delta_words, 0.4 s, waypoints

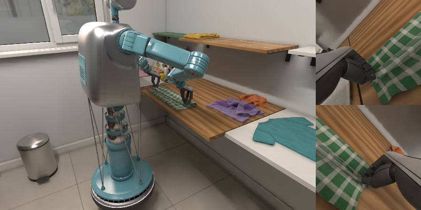R 169 509 1166, 0 100 0, 85 0 53, 0, tips 15 40 125, 22 50 125, 3 46 125. L -25 508 1490, 0 100 0, -87 0 -50, 0, tips 16 -37 125, 22 -51 126, 4 -47 125. Base. Camera 1328, -1 41 91, 100 2 0

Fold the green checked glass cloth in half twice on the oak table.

R right 0 open 35t500477500i500525500m501530502 L right 0 open 34t499520500i499480499m500473501
